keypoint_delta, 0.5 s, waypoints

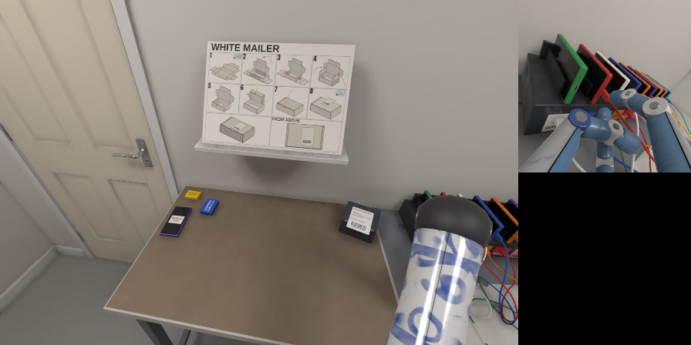R 603 591 456, 70 -1 71, 71 0 -70, 24, tips 0 29 102, 14 8 146, -14 8 146. Base. Camera 718, 0 60 80, 100 0 0

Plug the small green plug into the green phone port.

R497478492503499496496499503t500500500i500501500m500500500 B500500500
